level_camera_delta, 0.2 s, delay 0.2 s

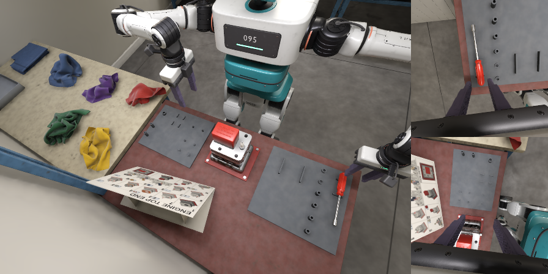R -153 556 483, 0 100 0, 48 0 88, 76. L 444 744 195, 0 100 0, -90 0 43, 44. Base. Camera 866, -13 88 47, 99 15 0

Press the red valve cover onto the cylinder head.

done
